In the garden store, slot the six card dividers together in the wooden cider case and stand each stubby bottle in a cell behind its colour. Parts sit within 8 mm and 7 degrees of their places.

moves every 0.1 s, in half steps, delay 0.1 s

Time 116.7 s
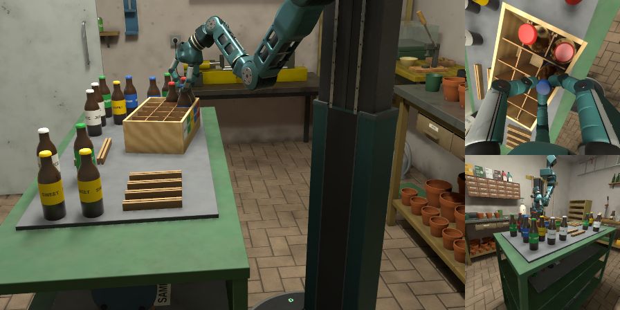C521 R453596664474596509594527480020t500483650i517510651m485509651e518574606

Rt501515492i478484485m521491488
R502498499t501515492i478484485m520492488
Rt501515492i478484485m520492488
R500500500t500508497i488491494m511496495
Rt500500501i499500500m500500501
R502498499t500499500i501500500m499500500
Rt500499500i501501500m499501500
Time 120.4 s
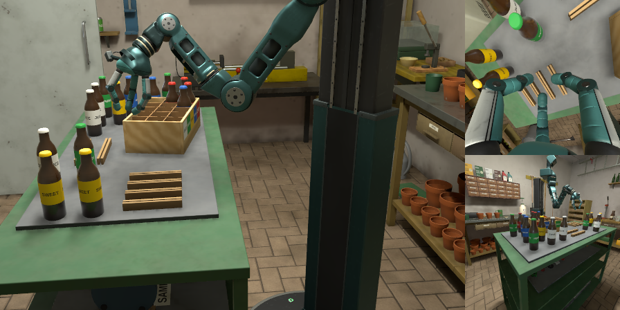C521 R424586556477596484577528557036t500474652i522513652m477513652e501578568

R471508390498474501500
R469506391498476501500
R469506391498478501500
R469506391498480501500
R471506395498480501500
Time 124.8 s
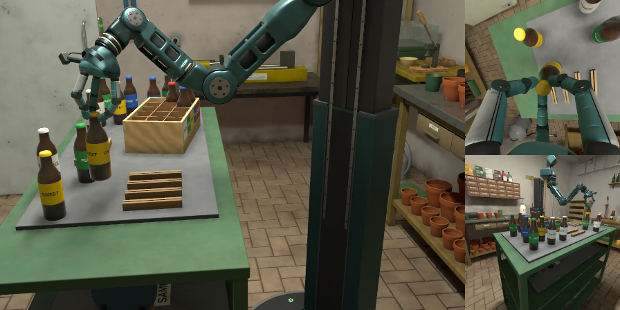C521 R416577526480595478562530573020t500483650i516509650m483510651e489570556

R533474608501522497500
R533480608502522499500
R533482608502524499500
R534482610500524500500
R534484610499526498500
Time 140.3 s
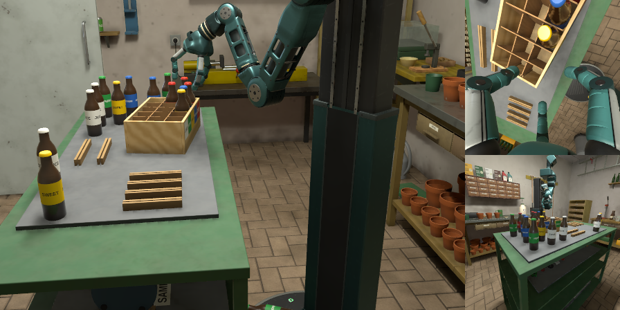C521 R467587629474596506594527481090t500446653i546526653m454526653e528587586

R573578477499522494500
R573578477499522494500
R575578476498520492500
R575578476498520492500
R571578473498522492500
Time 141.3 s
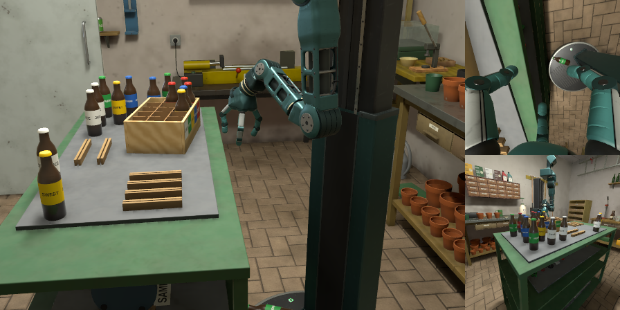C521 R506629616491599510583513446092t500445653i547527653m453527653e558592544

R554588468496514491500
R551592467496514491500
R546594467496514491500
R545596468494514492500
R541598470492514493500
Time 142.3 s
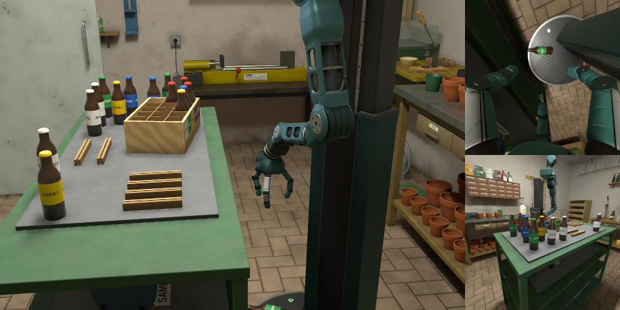C521 R529678600505600499568495427092t500445653i547527653m453527653e559589534

R506518495
hold
hold
R500500500
hold
R500504500
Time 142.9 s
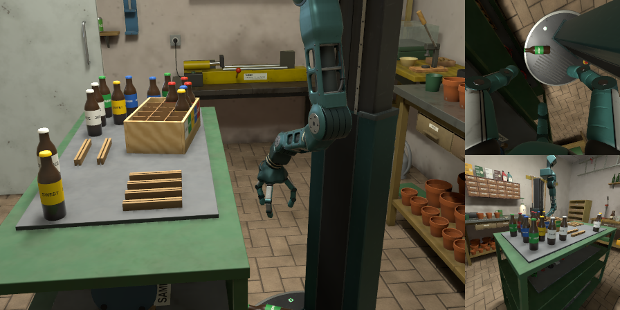C521 R530682599506600498567495426092t500445653i547527653m453527653e559589534

R500510500e499510503
R500518500e500520500
R500524500e500528500
R500530500e500534500
R500538500e498540501
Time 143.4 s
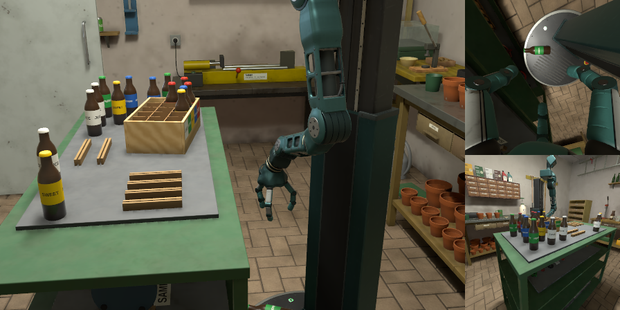C521 R530686599506600498567495426092t500445653i547527653m453527653e559595534

R500546500e499544503
R500550500e498544505
R500550500e498544505
R498544501e499542503
R500540500e500542500
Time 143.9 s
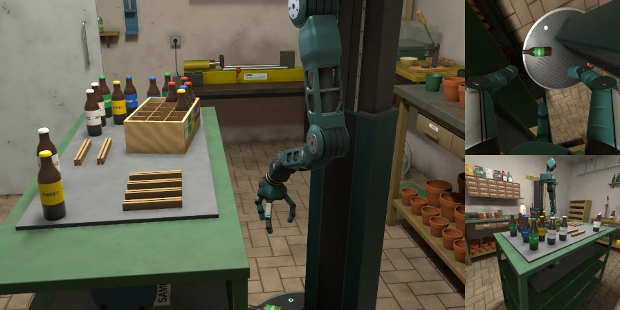C521 R530699600506600498567495426092t500445653i547527653m453527653e558606535

R500542500e498542501
R502542499e500542500
R500540500e500542500
R500542500e500542500
R500542500e500542500
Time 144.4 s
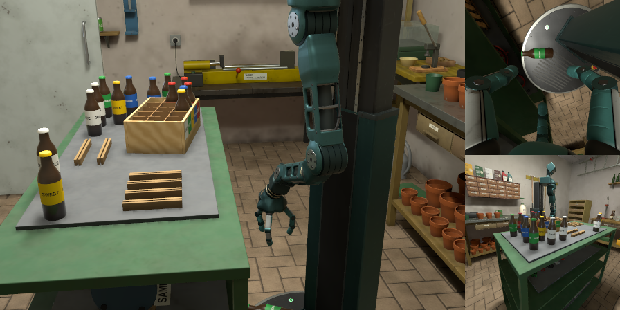C521 R530710600506600498567495426092t500445653i547527653m453527653e558617535

R500542500e499544503
R500540500e500542500
R499540498e500542500
R500540500e500542500
R500544500e499542503
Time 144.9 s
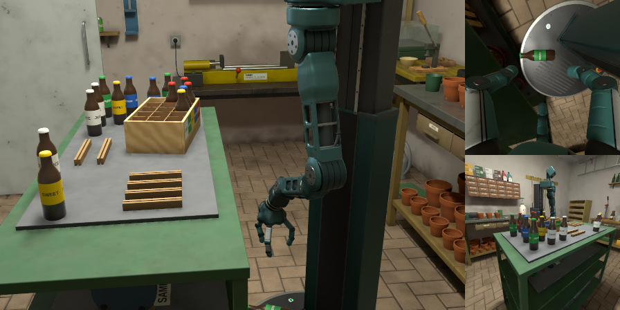C521 R530721599506600498567494426092t500445653i547527653m453527653e558628535

R500540500e500542500
R500540500e500542500
R500540500e500542500
R500542500e500542500
R500542500e499542503
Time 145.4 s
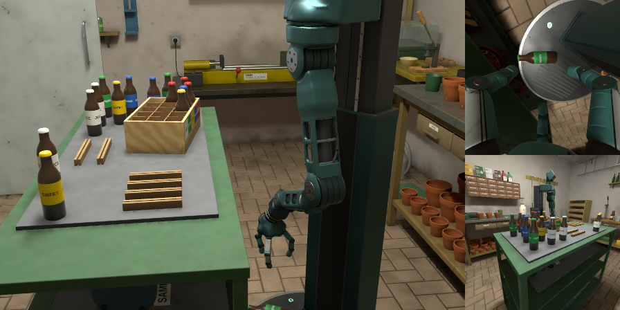C521 R530732600506600498567495426092t500445653i547527653m453527653e558639535

R500538500e500540500
R500540500e500540500
R500540500e500542500
R500542500e500544500
R500542500e500544500
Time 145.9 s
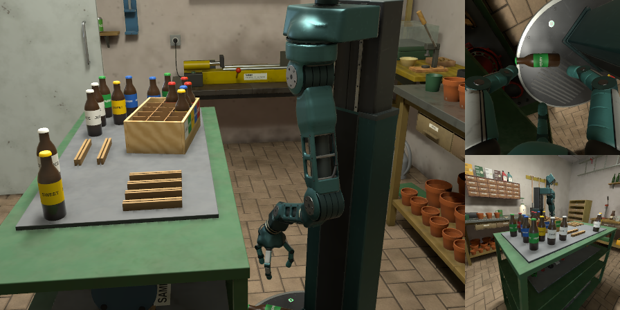C521 R530743600506600498567495426092t500445653i547527653m453527653e558650535

R501542497e500542500
R500540500e500542500
R500542500e499544503
R500544500e499544503
R500542500e499542503
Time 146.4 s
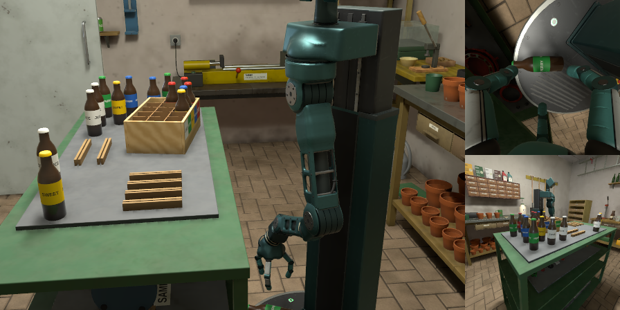C521 R530754599506600498567494426092t500445653i547527653m453527653e558661535

R500540500e500540500
R500538500e500540500
R500540500e500542500
R500540500e500542500
R500534500e501542497
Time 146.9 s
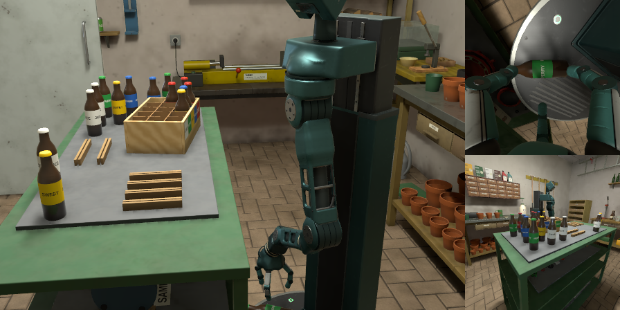C521 R530765600506600498567494426092t500445653i547527653m453527653e558672535

R500526500e502538495
R500520500e501526497
R500512500e500514500
hold
R500502500
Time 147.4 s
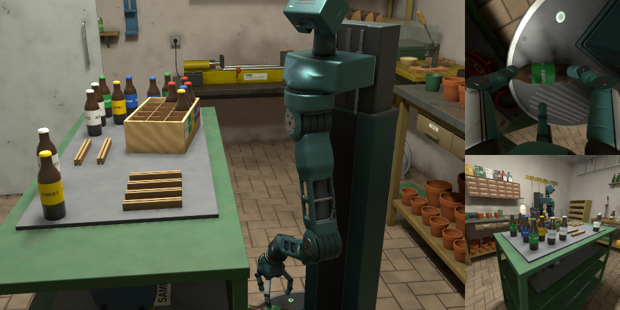C521 R530770600506600498567495426092t500445653i547527653m453527653e559678534

hold
hold
R500504500
R501516502
R501530502497500499500
R501542502
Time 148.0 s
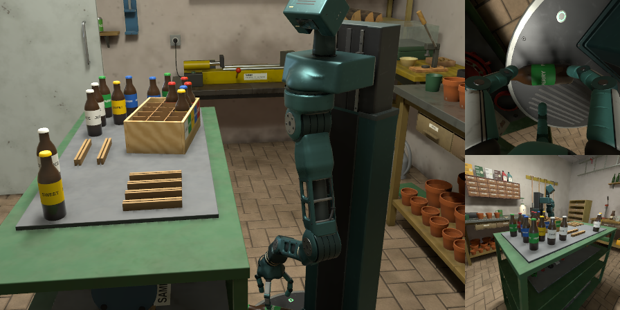C521 R531773600507600498567494426092t500445653i547527653m453527653e558679536

R501550502
R501550502
R500548500
R500540500
R500532500
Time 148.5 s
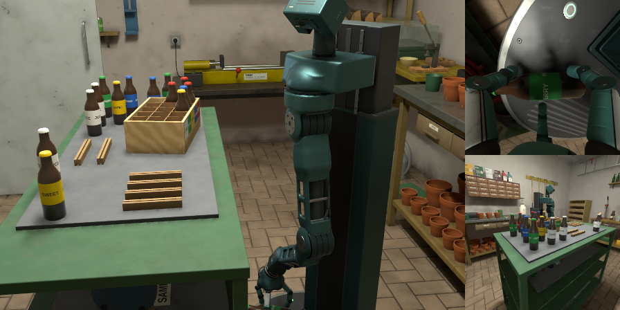C521 R531786600507600497567493426092t500445653i547527653m453527653e555681544

R502518499
R500506500
hold
Rt500502500i498499500m502499500
Rt500508500i493496500m507496500
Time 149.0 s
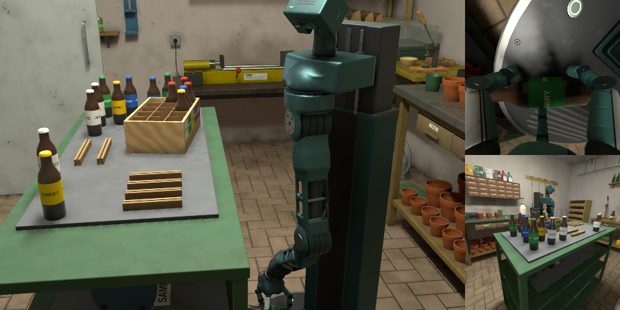C521 R531788600507600497567493426092t500446653i547527653m453527653e554681546

Rt500512500i490494500m510494500
Rt500512500i490494500m510494500
Rt500512500i490494500m510494500
Rt500505499i492495498m508495498
Rt500513496i480488493m521488493
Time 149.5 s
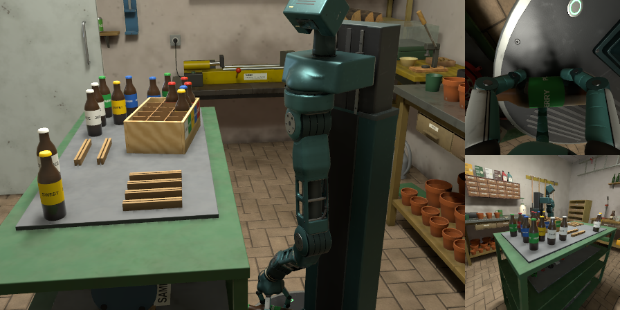C521 R531788600507600497567493426067t500461653i537521653m462522653e554681546

Rt500523491i467481485m534480485
Rt500524490i466481484m536479483
R500500500t500522492i469482486m537479483
Rt500520492i472484487m535480484
Rt500519493i473485488m534480485
Rt500518494i474486489
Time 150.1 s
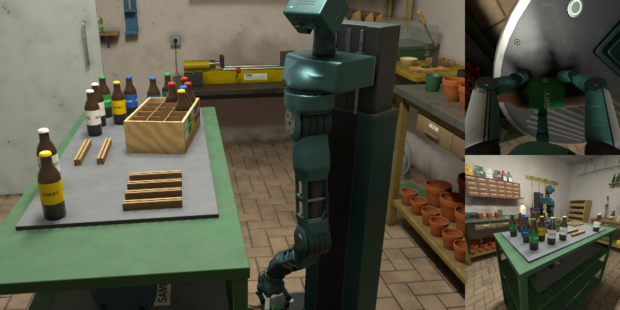C521 R531788600507600497567493426061t500464651i532519651m462522653e554681546

Ri474486489m533480486
hold
Ri474487490
R498500501i474487490m533480486
Rt500517494i474487490m532480486
Ri474487490m532480486
Ri474488490m532480486
Ri474488490m533480486
R500490500i474488490m533480486
R500474500i474488490m533480486
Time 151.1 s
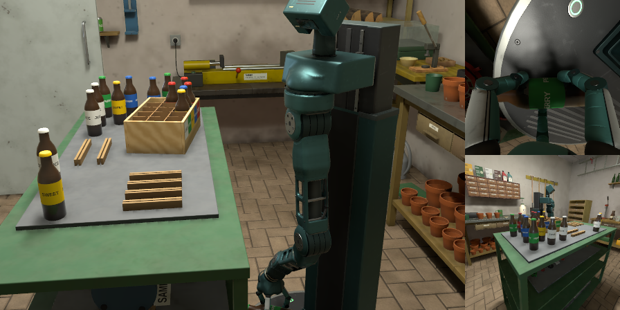C521 R531788600507600497567493426061t500464651i532519651m462522653e554681546

R500452500i474488490m532480486
R500430500i473489490m532480486
R501422502i473489490m532480486
R501436502i473489489m532480485
R500462500i473489490m532480486
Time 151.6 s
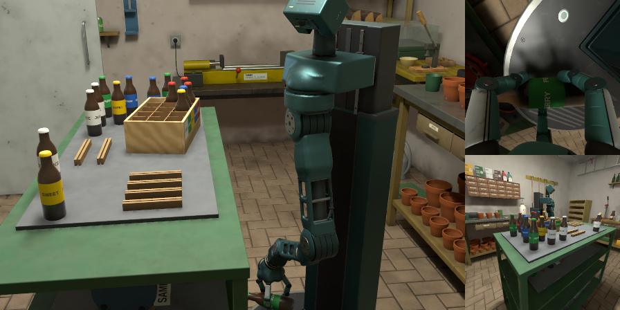C521 R531772600507600498567494426061t500464651i532519651m462522653e558679536

R500484500i474490490m532479485
R500494500i474490490m533479485
Ri474490490m533479485
Ri474490490m532479485
R500496500i474490490m532479485
R500490500i474491490m532479485e500494500
R500484500i474491490m533479485e500486500
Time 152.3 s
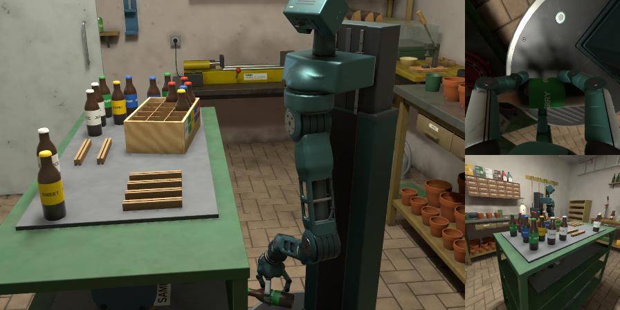C521 R531770600507600497567494426061t500464651i532519651m462522653e558678535

R501476502i474491491m533479485e501478502
R500470500i474491491m532479485e501470502
R500462500i474491491m532479485e501464502
R500456500t499516495i474491491m532479485e500460500
R500450500t499516495i475492491m532479485e501458497
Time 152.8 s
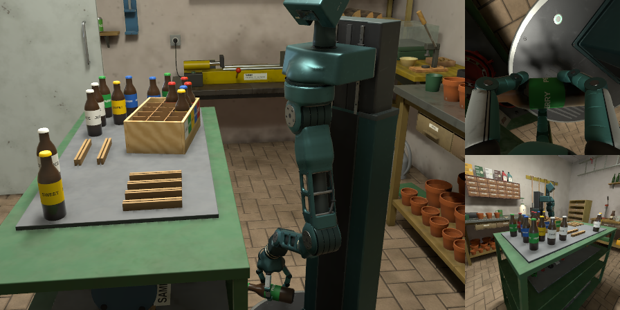C521 R531763600507600498567494426061t500464651i532519651m462522653e558670535

R500446500t499516495i475492491m532479485e503456496
R500448500t499516495i475492491m532479485e501456497
R500452500t499516495i475492491m532479485e500456500
R500456500t499516495i475492491m532479485e500456500
R500456500t499516495i475493492m532479485e500458500
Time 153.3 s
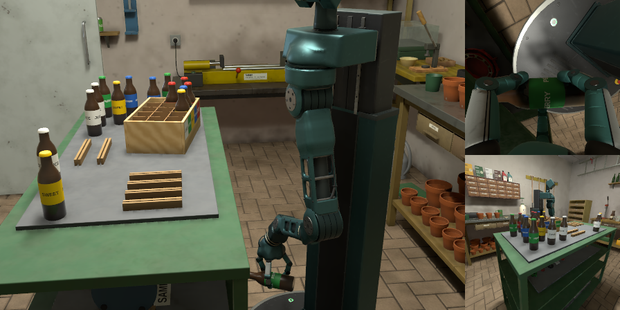C521 R531750600507600498567494426061t500464651i532519651m462522653e558658534

R500454500t499516495i475493492m532479485e500458500
R500454500t499516495i475493492m532479485e500458500
R500456500t499516495i475493492m532479485e500458500
R500456500t499516495i475493492m532479485e500458500
R500456500t499516495i475493492m532479485e500458500
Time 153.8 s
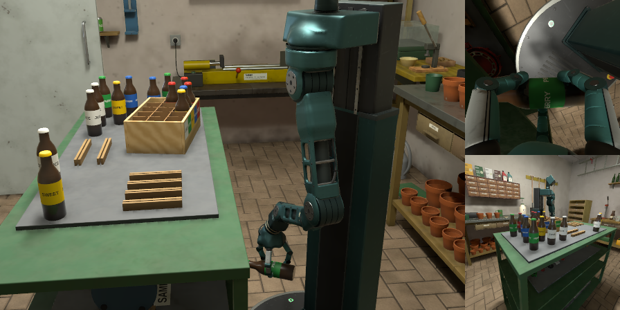C521 R531739600507600498567494426061t500464651i532519652m462522653e558647534

R500456500t499515495i476494492m532479485e500458500
R500458500t499515495i476494492m532478485e500458500
R500454500t499515495i476494492m532478485e500458500
R500454500t499515495i476494492m532478484e500458500
R500456500t499516495i476494492m532478484e500458500
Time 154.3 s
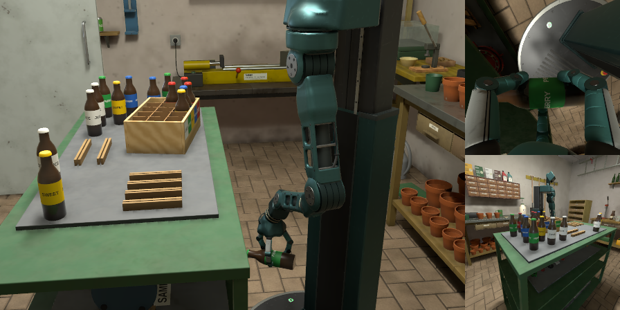C521 R531728600507600498567494426061t500464651i532519652m462522652e558636534

R500458500t499516495i476494492m532478485e500458500
R501454502t499516495i476494492m532478485e500458500
R501454502t499516495i476495492m532478485e500458500
R500456500t499516495i476495492m531478485e500458500
R500456500t499515495i476495492m531478485e500458500
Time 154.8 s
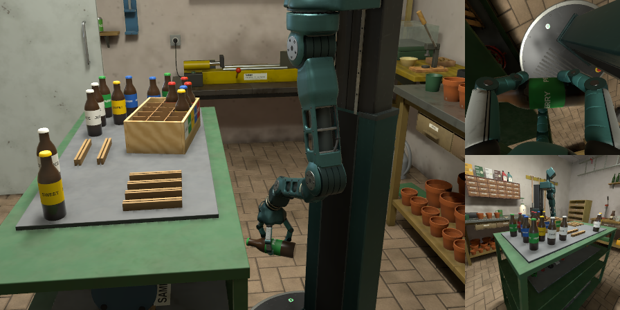C521 R531717600507600498567494426061t500464651i532519652m462522652e558625534

R500456500t499515495i476495492m532478485e500458500
R500454500t499515495i476495492m532478484e500458500
R500454500t499516495i476495492m532478484e502458499
R500454500t499516495i476495492m532478484e502458499
R500456500t499516495i476495492m532478484e500458500
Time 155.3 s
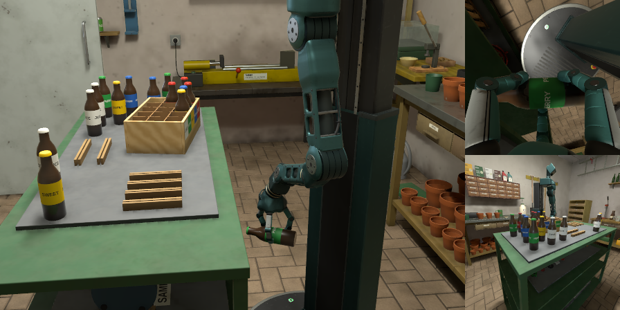C521 R531705600507600498567494426061t500464651i532519651m462522652e558614534

R500458500t499516495i476496492m532478484e500458500
R500456500t499515495i476496492m532478484e500458500
R500456500t499515495i476496492m532478484e500458500
R500454500t499516495i476496492m532477484e500458500
R500456500t499516495i476496493m533477484e500458500
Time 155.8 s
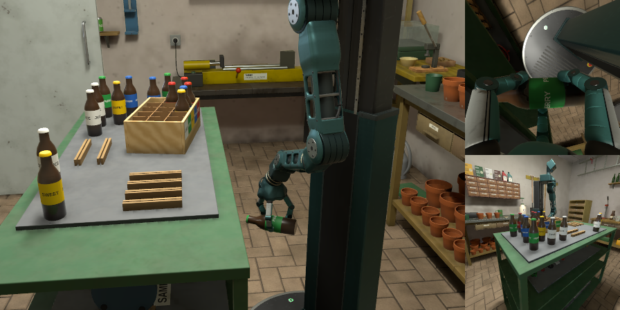C521 R531695600507600497567494426061t500464651i532519651m462522652e558602534

R500454500t499516495i476496493m533477484e500458500
R500458500t499516495i476496492m532477484e500458500
R500462500t499516495i476497492m532477484e499458503
R500470500t499515495i476497492m532477484e498462505
R501476502t499515495i476497492m532477484e499472503
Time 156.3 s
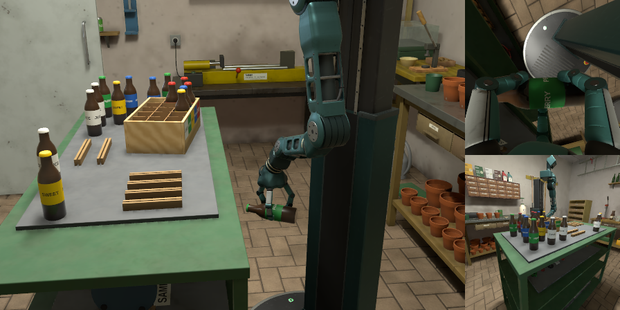C521 R531684600507600497567493426061t500464651i533519652m462522652e558592535

R500484500t499515495i476497493m532477484e499486503
Rt499516495i475497492m533476483
Rt499516495i475497492m533476483
Rt499516495i475497493m532476484
Rt499516495i475497492m532477484
Rt499516495i475498492m532477484
R500494500t499518494i473496491m539473478
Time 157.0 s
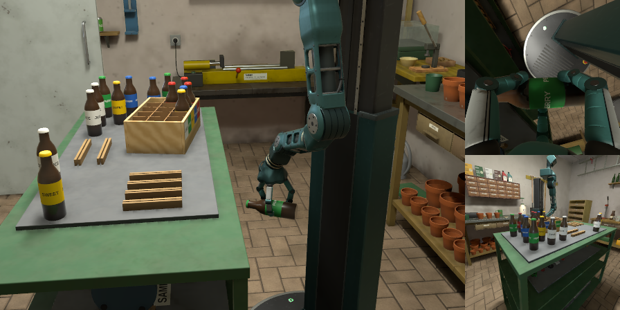C521 R531682600507600497567494426061t500464651i533519651m462522652e558590535

R498482501503504505500t499519493i471495490m540472476
R496468500507508510500t499519493i471495490m538473478
R490446502513512518500t499519493i471495490m536474480
R486428502515516524500t499519493i471495490m536474480
R483414506519518526500t499519493i471496490m536474480
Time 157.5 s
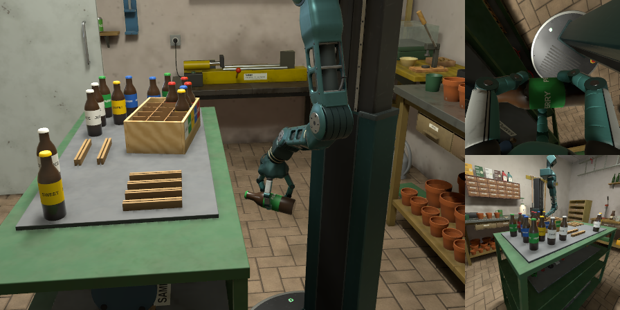C521 R528672601495600506560508421061t500465651i532519651m462522652e559587527

R483406506520516528500t499519494i471496490m536474480
R479398508520512528500t499519494i471496490m536474480
R476392509520510528500t499519494i471496490m536474480
R470392507519508531500t499519493i471496490m536474479
R466394507519504531500t499519493i471496490m536474479
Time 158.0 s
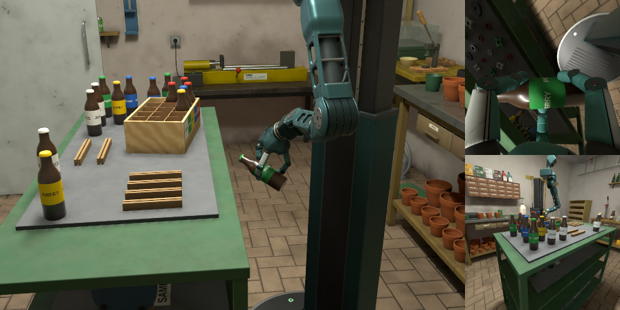C521 R521645603471592525545536419061t500465651i532519651m462522652e558579512

R458398504517496532500t499519493i471497490m536474480
R450402501516490534500t499519493i471497490m536474480
R445412499516486534500t499519493i471497490m536474480
R442424494513484533500t499519493i471497490m536474480
R439436489511480532500t499518493i471497490m536474480
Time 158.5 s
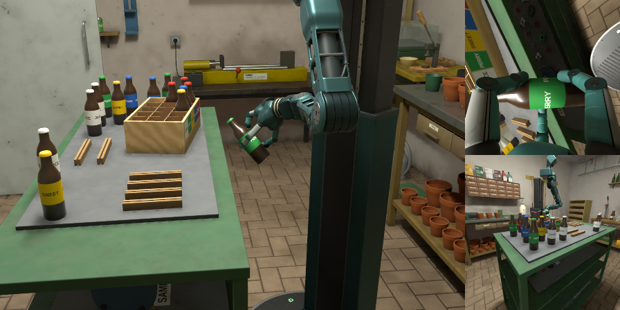C521 R507621603443575534537560429061t500465651i532519651m462522652e558575508

R440444486508476532500t499518493i471497490m536474480
R441454483507474530500t499518494i471497490m536474480
R441464483505474531500t499518494i471498490m535474480
R442472481504474531500t499518494i471498490m535474480
R443478478503472530500t499518494i471498490m536473480
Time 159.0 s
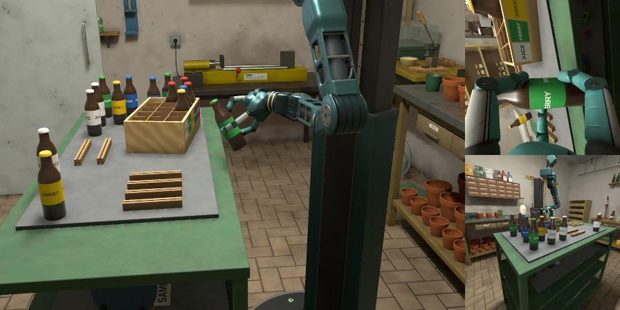C521 R491610599419554522533574441061t500465651i532519651m462522652e563579514

R445482477503472530500t499518494i471498490m536473480
R445488477501472530500t499518494i471498490m535473480
R444496480498472529500t499518494i470498490m535473480
R440500480497472528500t499518494i470499490m535473480
R436506481497472528500t499518494i470499490m535473480
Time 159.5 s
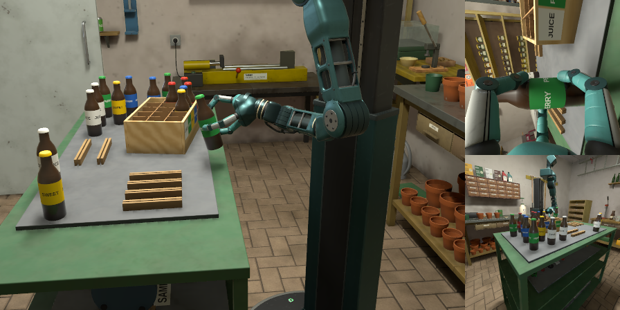C521 R475607592405531500527582450061t500465651i532519651m462522652e567586529

R432512481497472526500t499518494i470499490m535473480
R424518485498474525500t499518494i470499490m535473480
R423520485498476523500t499518494i470499490m535473480
R438518489497484517500t499518494i470499490m535473480
R459510493497490508500t499518494i470500490m535473480
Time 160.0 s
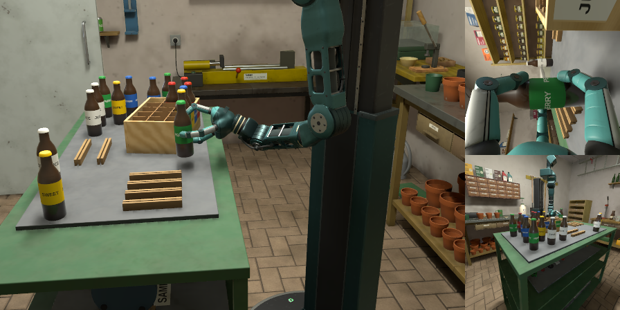C521 R457612587403509478519586453061t500465651i532519651m462522652e559593550

R480504496t499518494i470500490m535473480
Rt499518494i470500490m535473480
R504498498500500500500t499518494i470500491m535473480
Rt499518494i470500491m535473480
Rt499518494i470500491m535473480
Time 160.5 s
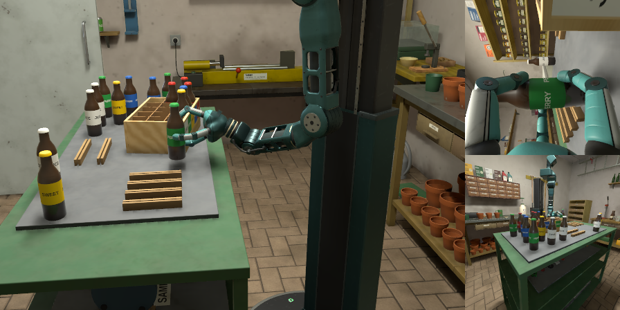C521 R454612587403508476519586453061t500465651i532519651m462522652e557593553

Rt499518494i470500491m535473480
Rt499518494i470500491m535473480
R500504500t499518494i470500491m535473480
R501516502502500499500t499518494i470500491m535473480
R501524502t499518494i470500491m535473480
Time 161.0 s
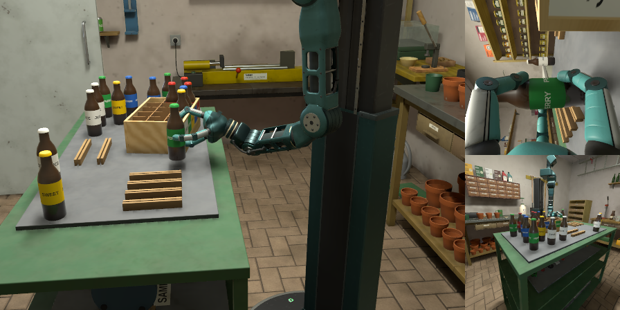C521 R454614587403509476519587454061t500465651i532519651m462522652e556593553

R503526501t499518494i470500491m535473480
R500522500t499518494i470500491m535472480
R500516500t499518494i470500491m535472480
R500510500501500502500t499509498i485498497m519485494
R502502499t500501500i499500500m501500500
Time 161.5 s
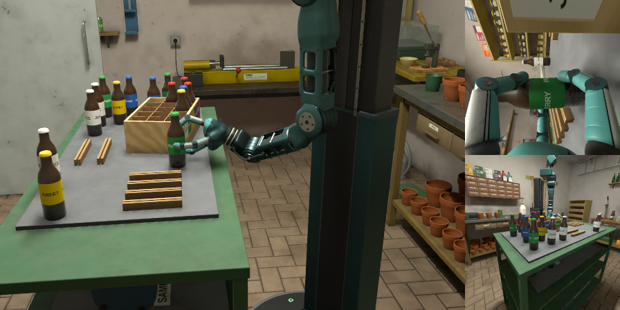C521 R454620587403508476519587454061t500464651i533519651m462522652e554594555

Rt500499500i501500500m499500500
Rt500499500i501501500m499500500
Rt500498500i501501500m499500500
Rt500497500i502501500
Rt500488500i509505500m494504500
Rt500485501i512507501m489507500
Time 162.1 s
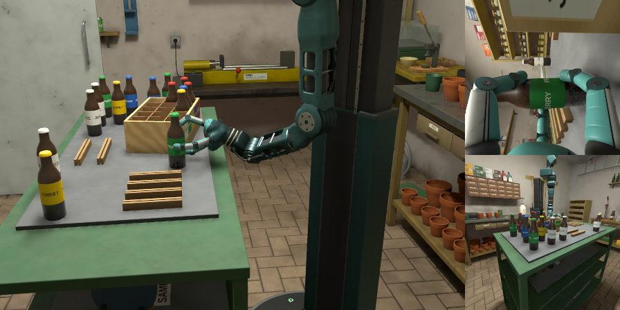C521 R454619587403508476518587455069t500461651i536521651m459524652e554594555

Rm491505500
R501502502t500494501m497502500
Rt500497500m502499500
Rm503498500
Rt500499500
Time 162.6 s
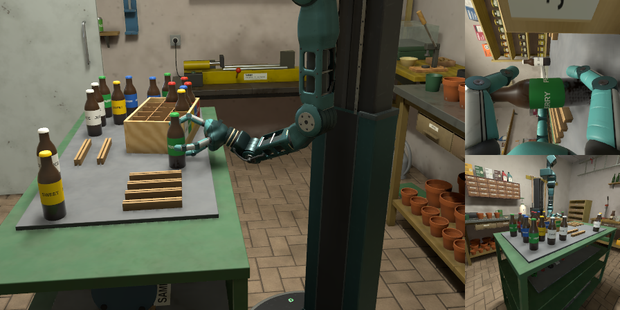C521 R454620587403508476518587454093t500446652i547527652m452528652e554594556

hold
R500498500
R505486502
R512474503
R521458503
R527446505502498499500
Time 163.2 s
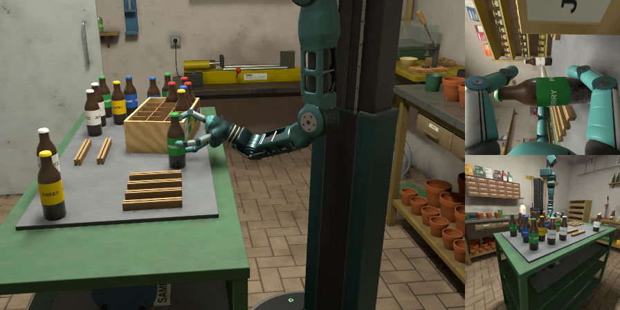C521 R457614588403508476519587455092t500446652i547527652m453527652e556593552

R525448506506496495500
R521456508512494492500t500503500i498499500m503498500
R514468507516490488500t500509500i493496500m508496500
R509476505517488485500t500512500i490494500m511494500
R504482503519486484500t500512500i490494500m511494500
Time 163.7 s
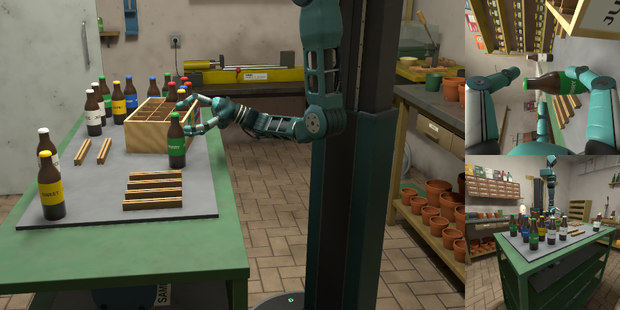C521 R462604589406520471529589466078t500453652i541524653m459524652e558592547

R500484500519484484500t500512500i490494500m510494500
R496484500518484483500t500512500i490494500m510494500
R495484498519484480500t500512500i489494500m510494500
R493484499519484480500t500503499i496498499m504498499
R490484498519482480500t500512496i484491494m516491494
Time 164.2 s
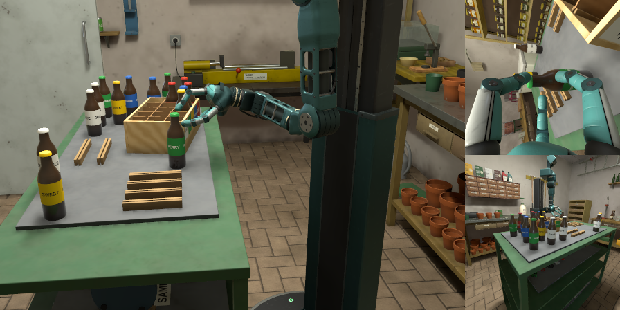C521 R461601589416541464547587488045t500470652i527516652m473516652e554593552

R489484496519482480500t500502500i497498500m503498500
R489484496519484480500t500506499i492495498m507496498
R489484494521484479500t500514495i483490492m516491492
R488482493521482479500t500501500i498499500m502499500
R488482493522484476500t500493503i508505504m492504504
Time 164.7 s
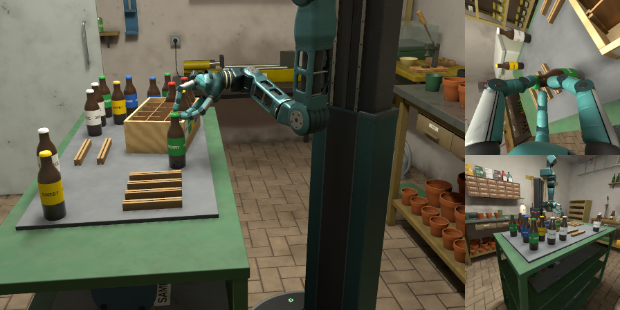C521 R459597587432562461563577512011t500483648i511506647m489507646e548594562

R488482493522484476500
R488482493522484476500
R488482493522486476500
R489482492522488476500
R489482492523488474500
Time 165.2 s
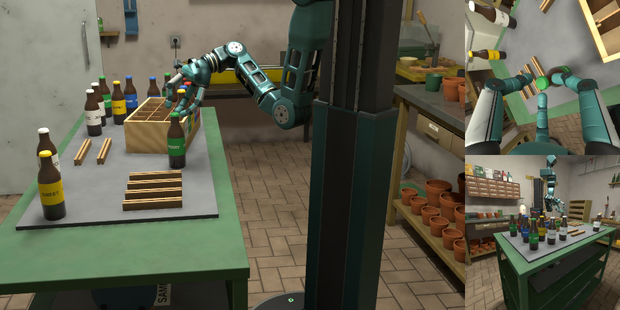C521 R456593586453582469575556535038t500473653i524514653m477514652e536592572

R491484491523488474500
R491482491523488474500
R491484491520490477500
R491486491517492483500
R497492493509496491500
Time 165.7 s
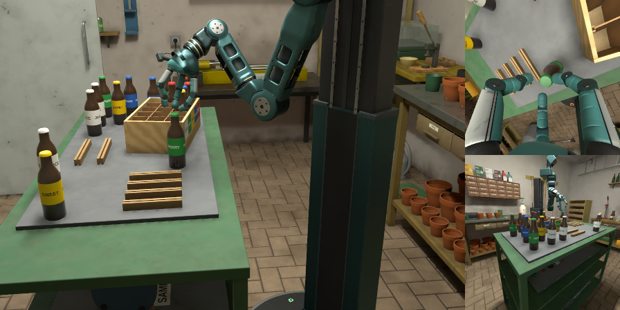C521 R454590584474595483580531551038t500472653i524514653m477514652e522588577

R499496498503498496500
hold
hold
R500516500
R500532500
